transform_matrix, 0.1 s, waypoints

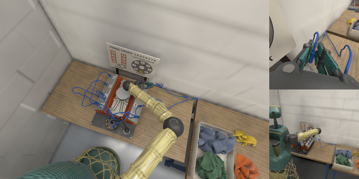R 898 -299 239, 47 -76 -44, -88 -40 -25, 15. Base. Camera 350 -244 1303, 40 6 -91, 28 -96 6
matrix: -0.020 -0.880 0.474 0.898 -0.506 -0.400 -0.764 -0.299 0.863 -0.255 -0.437 0.239; gripper: 0.015
base: 0.000 0.000 0.000

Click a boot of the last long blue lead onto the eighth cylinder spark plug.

matrix: -0.020 -0.880 0.474 0.898 -0.504 -0.400 -0.765 -0.299 0.863 -0.254 -0.436 0.239; gripper: 0.000
base: 0.001 0.000 0.000
